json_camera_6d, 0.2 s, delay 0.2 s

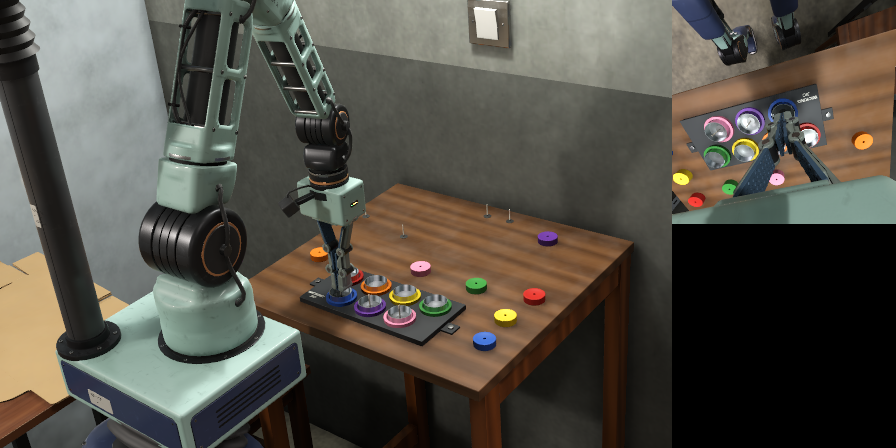R 9 91 1640, 11 88 46, -76 -22 61, 1. Base. Camera 882, -11 -88 -46
{"arm": {"position": [0.009, 0.091, 1.640], "rotation": [-0.642, 0.412, -0.647, -0.759, -0.224, 0.611], "gripper": 0.001}, "base": [0.000, 0.000, 0.000]}

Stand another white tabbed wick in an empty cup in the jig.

{"arm": {"position": [0.009, 0.092, 1.639], "rotation": [-0.642, 0.412, -0.647, -0.759, -0.225, 0.611], "gripper": 0.014}, "base": [0.000, 0.000, 0.000]}
